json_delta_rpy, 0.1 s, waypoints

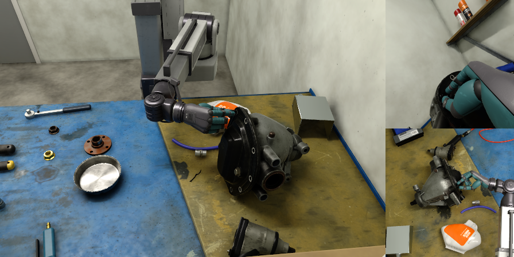R 72 -672 1133, 97 18 -18, 23 -91 34, 0, tips 15 37 121, 16 59 122, 6 38 87, -8 32 79, -18 33 70. Camera -97 -1334 1703, 6 73 -69, 100 -8 0

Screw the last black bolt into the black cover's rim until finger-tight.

{"arm": {"position": {"x": 1.4, "y": 0.3, "z": 0.0}, "rotation": {"roll": 0.2, "pitch": -0.2, "yaw": 0.1}, "grip": 0.05, "thumb": {"thumb_x": -1.0, "thumb_y": -5.5, "thumb_z": 0.5}, "index": {"index_x": 0.2, "index_y": 5.8, "index_z": 0.6}, "middle": {"middle_x": 0.0, "middle_y": -0.1, "middle_z": 0.0}, "little": {"little_x": 0.2, "little_y": 0.2, "little_z": -0.6}}}
